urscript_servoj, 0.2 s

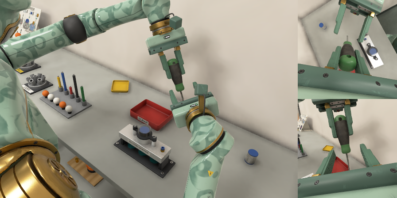R joints 32 31 -5 123 -115 62 -60, 519 -140 284, 55 83 -2, 79 -51 35, 62. L joints 108 5 -71 67 -109 101 -87, 533 -87 317, 3 -50 -86, -86 43 -27, 32. Torso joints 299. Base. Camera 80 -455 614, 57 60 -57, 75 -66 5
servoj([0.5638, 0.5451, -0.0906, 2.1439, -2.0115, 1.0799, -1.0436]) # right
rq_move(112) # right
servoj([1.8848, 0.0929, -1.2324, 1.1717, -1.9021, 1.7715, -1.5101]) # left
rq_move(181) # left
set_torso([0.299])
set_base([0.000, 0.000, 0.0000])

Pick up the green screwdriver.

servoj([0.5458, 0.6355, -0.0287, 2.1828, -1.9793, 1.1789, -1.0071]) # right
rq_move(39) # right
servoj([1.9397, 0.0539, -1.2918, 1.1830, -1.9175, 1.8418, -1.4847]) # left
rq_move(254) # left
set_base([0.000, 0.000, 0.0001])
